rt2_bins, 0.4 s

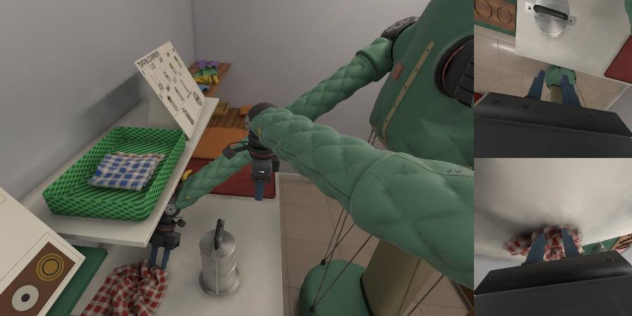R 894 331 29, 11 52 -85, -98 22 1, 32. L 568 301 373, -1 0 -100, 5 -100 0, 32. Base. Camera 574 843 827, 9 -84 -54, -99 -12 2

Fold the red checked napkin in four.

0 128 128 129 128 128 128 180 128 128 125 128 128 128 182 128 128 128
